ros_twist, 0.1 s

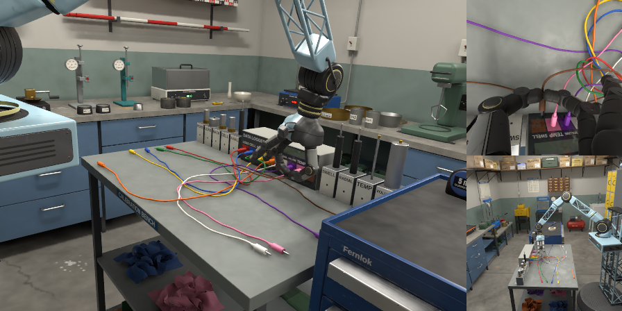R 706 -215 909, -6 19 -98, 11 98 18, 0, tips 0 -14 158, 30 110 168, 0 8 160, -30 110 169. Base. Camera -106 -686 1242, 74 61 -29, 65 -76 6

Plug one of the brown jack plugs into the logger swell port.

twist: {linear: {x: 0.042, y: -0.015, z: -0.026}, angular: {x: 0.05, y: 0.04, z: -0.01}}
gripper: {position: 0.000}
thumb: {thumb_x: 0.000, thumb_y: 0.000, thumb_z: 0.000}
index: {index_x: 0.000, index_y: 0.000, index_z: 0.000}
middle: {middle_x: 0.000, middle_y: 0.000, middle_z: 0.000}
ring: {ring_x: 0.000, ring_y: 0.000, ring_z: 0.000}
cmd_vel: {linear: {x: 0.000, y: 0.000}, angular: {z: 0.00}}
